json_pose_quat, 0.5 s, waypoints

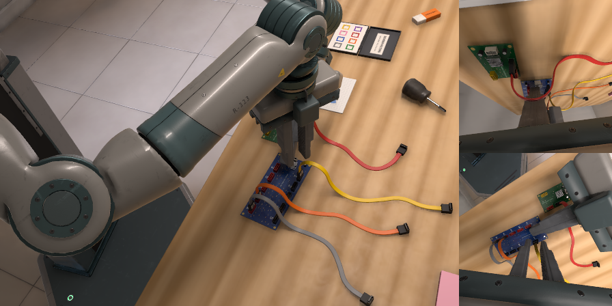R 585 -5 69, -1 0 -100, 74 67 -1, 22. L 564 15 27, -8 -74 -67, 99 -11 1, 0. Camera 694 -451 683, -29 55 -79, 95 28 -15
{"right": {"position": [0.585, -0.005, 0.069], "rotation": [0.001, -0.404, -0.915, 0.003], "gripper": 0.022}, "left": {"position": [0.564, 0.015, 0.027], "rotation": [0.274, 0.681, 0.609, -0.301], "gripper": 0.000}}

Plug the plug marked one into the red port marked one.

{"right": {"position": [0.590, -0.006, 0.026], "rotation": [-0.001, -0.407, -0.913, 0.000]}, "left": {"position": [0.563, 0.016, 0.010], "rotation": [0.266, 0.682, 0.613, -0.296]}}
